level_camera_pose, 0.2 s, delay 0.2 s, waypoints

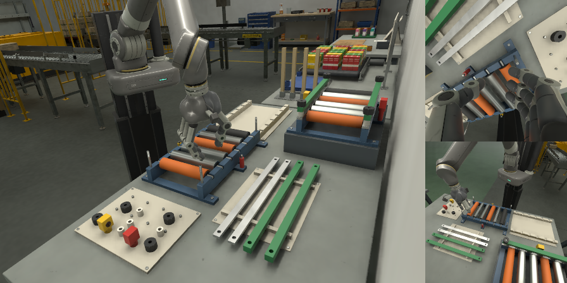R -46 383 736, 6 99 15, -93 11 -36, 46, tips 0 -35 176, 30 33 178, 0 33 178, -30 33 178. Base. Camera 538, -4 45 89, 100 8 0
R489596434506599515407511464046t500500500i500500500m500500500r500500500 B500500500

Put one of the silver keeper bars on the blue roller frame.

R511601426498600507403497524046
